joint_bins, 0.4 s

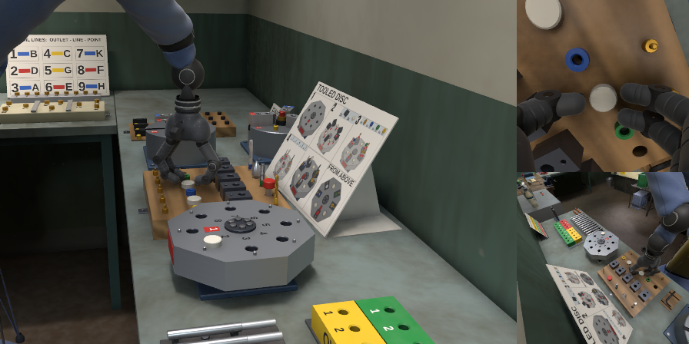R joints -18 127 11 131 -58 19 24, 528 -460 858, -1 0 -100, -53 85 0, 34, tips 0 -29 159, 15 27 160, -15 27 160. Torso joints 496. Camera -166 -1609 1356, 59 74 -33, 79 -61 3

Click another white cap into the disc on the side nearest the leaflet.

125 128 128 128 130 126 129 57 128 128 128 128 128 128 128 128 128 128
